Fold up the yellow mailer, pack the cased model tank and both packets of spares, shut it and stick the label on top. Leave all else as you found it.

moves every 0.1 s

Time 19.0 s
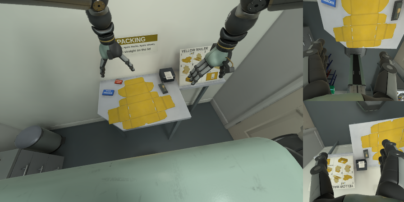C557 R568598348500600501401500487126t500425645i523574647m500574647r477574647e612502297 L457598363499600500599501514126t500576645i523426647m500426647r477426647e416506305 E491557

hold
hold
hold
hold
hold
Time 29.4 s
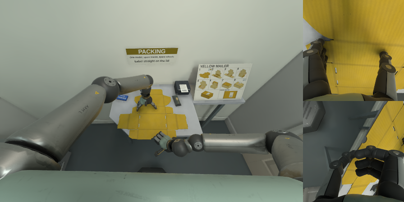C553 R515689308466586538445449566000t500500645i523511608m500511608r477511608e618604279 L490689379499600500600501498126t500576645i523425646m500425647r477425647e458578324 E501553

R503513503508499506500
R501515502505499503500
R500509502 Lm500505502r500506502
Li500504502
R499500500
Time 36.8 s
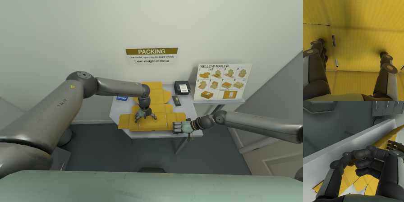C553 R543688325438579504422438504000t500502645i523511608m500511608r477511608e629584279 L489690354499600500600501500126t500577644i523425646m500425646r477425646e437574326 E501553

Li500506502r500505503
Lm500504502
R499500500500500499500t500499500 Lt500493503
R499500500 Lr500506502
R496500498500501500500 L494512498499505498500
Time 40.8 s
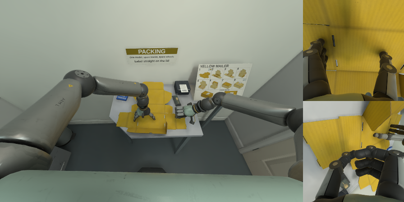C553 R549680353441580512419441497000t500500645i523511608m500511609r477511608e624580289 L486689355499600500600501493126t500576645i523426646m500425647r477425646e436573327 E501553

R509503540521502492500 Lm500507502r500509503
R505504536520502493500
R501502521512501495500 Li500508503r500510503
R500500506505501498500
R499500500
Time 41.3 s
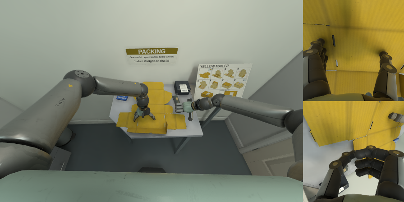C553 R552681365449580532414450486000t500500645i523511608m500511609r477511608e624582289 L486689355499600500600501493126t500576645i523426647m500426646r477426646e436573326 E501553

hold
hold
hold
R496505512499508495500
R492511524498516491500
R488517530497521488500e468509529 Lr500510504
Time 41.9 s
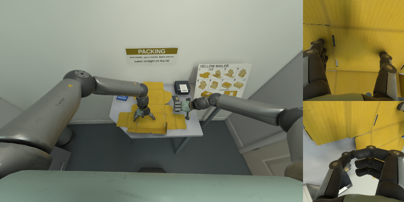C553 R551684371458583536410456497000t500500645i523511608m500511609r477511608e620584293 L486689355499600500600501493126t500576645i523426647m500426646r477426646e435573327 E501553

R487520528497521487500
R482515519498514490500
R479508507 Lm500507503
R483498495501498502500
R489490486502491507500 Li500508503
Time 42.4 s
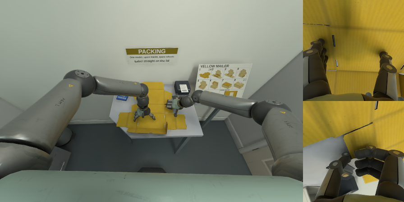C553 R543690378475588540407467515000t500500645i523511608m500511609r477511608e608588302 L487689355499600500600501493126t500576645i523426647m500426647r477426647e436573326 E501553

R494483481503484513500
R494481478504480517500
R489484479503481516500
R481489481501484512500 Lt500490503
R472493486499491506500
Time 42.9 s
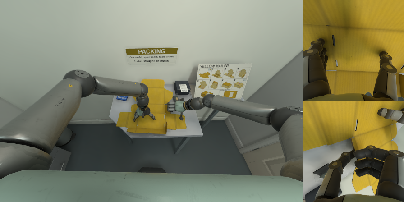C553 R536682367443576531418444486000t500499645i523511608m500511609r477511608e617586294 L486689355499600500600501492126t500576645i523426647m500426647r477426647e435573327 E501553

R468498492497498500500
R466503499495501496500e477502520
R466507505493502493500 Lt500490504i500509503
R472513509491503490500t500502499
R479518511491503489500
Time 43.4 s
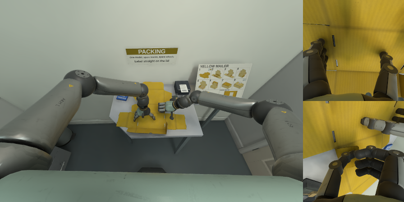C553 R521684367449583523414450492000t500500645i523511608m500511609r477511608e605588304 L486690355499600500600501492126t500576644i523426647m500426647r477426647e436573327 E501553

R487515509494502491500 Lm500507502
R495508505497501494500
R505496498500500502500t500499501 Li500508503m500507502
R512485491503499509500 Lr500510503
R523480485504497513500
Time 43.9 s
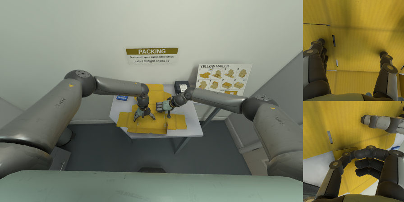C553 R521685368451585520413451494000t500501644i523511608m500511609r477511608e602588305 L487690355498600500600502492126t500576644i523426647m500427647r477426647e437573326 E501553

R530481481504496513500t500498501
R537487480502498508500
R540495480500500502500t500499500e531488477 Lt500489505
R544501479496501495500
R548504477493502489500
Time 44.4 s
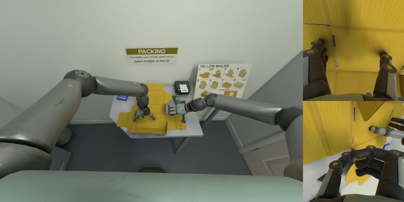C553 R540680357444580520418444492000t500500645i523511608m500511609r477511608e621582292 L486689355499600500600501492126t500576645i523426647m500427646r477426647e436573327 E501553

R549507479490502485500 Lt500489504i500507502m500506502
R551509483488502483500
R548512490488502482500 Lt500489504
R543515494489501482500 Lm500506503r500510504
R527517498492501487500e486498517
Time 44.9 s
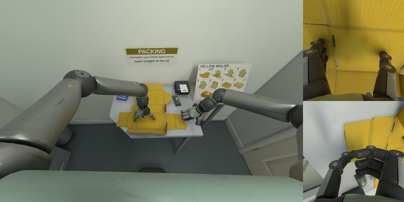C553 R567686348470595505405470504000t500500645i523511608m500511609r477511608e623577292 L486689355499600500600501492126t500576645i523426646m500426646r477426646e436573327 E501553

R512518499
R502514500498500498500
R500510500 Li500507503
R498505501500500499500 Lt500489503
Rt500498502
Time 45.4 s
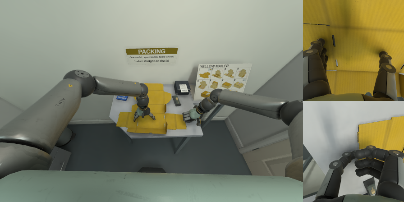C553 R571692348476597501403476505000t500503643i523511608m500511609r477511608e620578295 L487689355499600500600501492126t500575645i523426647m500426647r477426647e436573327 E501553

hold
Rt500496503
R497502500t500495503 Lm500507502
R493501498t500494504 L497513496
R488500497t500494504 L497514496
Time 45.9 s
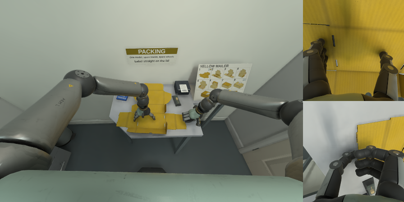C553 R570691348476597501403476505000t500502644i523511608m500511609r477511608e620578295 L486689355499600500600501492126t500575645i523426647m500426646r477425647e436573327 E501553

R486501497t500494504
R487501499t500494503 Lt500490504r500511503
R489498499t500495503
R490493499
R491486499
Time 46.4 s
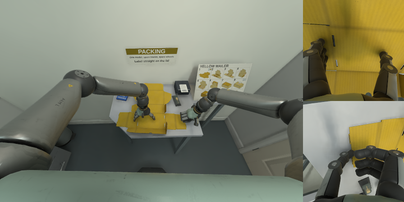C553 R566689347477597501403477505000t500493649i523511608m500511609r477511608e619578296 L486689355499600500600501492126t500576645i523426647m500426646r477426646e435573327 E501553

R490479500 Lr500511504
R486476500t500506498 Lm500507503
R481476501
R476479501t500509496 Lt500490505
R473484502t500511495
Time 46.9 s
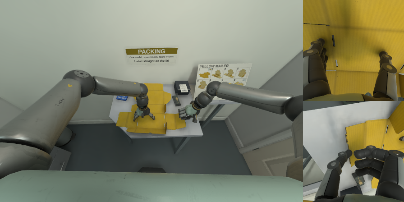C553 R560677347478597501403478506006t500487651i523511608m500511609r477511608e620573297 L486689355499600500600501492126t500575645i523426647m500425647r477425646e435573327 E501553

R473489502t500513494 Lt500490504r500512504
R477494501
R487498501t500515493 Lm500508503
R500502500t500513494
R520507499t500512494e510498491 Lt500492503m500509503
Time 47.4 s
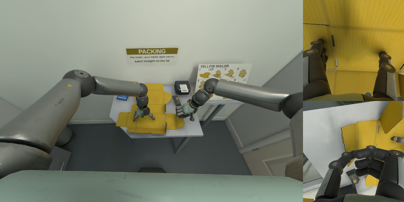C553 R557674348477597501403477505000t500502643i523511608m500511609r477511608e619572299 L486689355499600500600501492126t500575646i523425646m500425646r477425646e436573327 E501553

R535512499t500505498e514497486 L500514496i500508503r500513505
R537523499t500498502
R529532499t500495503 Lt500492503m500509503
R516524499t500495503
Lt500492502i500509503r500514504
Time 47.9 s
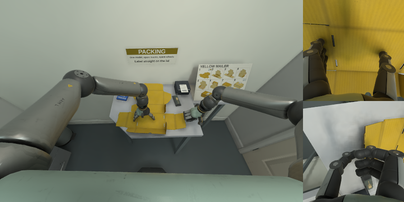C553 R571686347476597501403476505000t500502644i523511608m500511609r477511608e623575294 L486690355499600500600501492126t500575646i523425647m500425646r477425647e435573327 E501553

hold
R499500500 Lt500493502
R499501500 Lm500509503
R493508500500501502500
R486514500500501504500 L501513496m500509503
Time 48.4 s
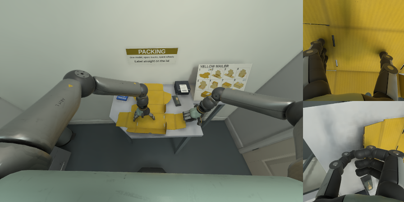C553 R570688347474597501404474506000t500501645i523511608m500511609r477511608e622576294 L486690355499600500600501492126t500576644i523426647m500426646r477426646e436573327 E501553

R480513500500500505500
R478508501501500506500
R479499501501500508500
R482490501501500511500
R486478501501500516500 Lt500492504m500509503
